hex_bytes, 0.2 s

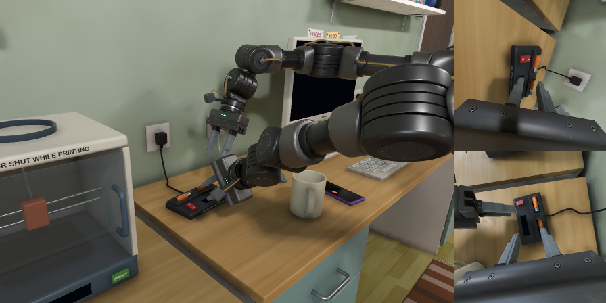R -25 292 836, -31 88 -36, -76 0 65, 42. L -38 356 736, -57 57 59, -40 -82 41, 26. Camera 1183, 1 32 95, 100 -2 0

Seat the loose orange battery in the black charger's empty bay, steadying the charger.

8007EF7E87F67E780B74C7ED8236417FE807802737
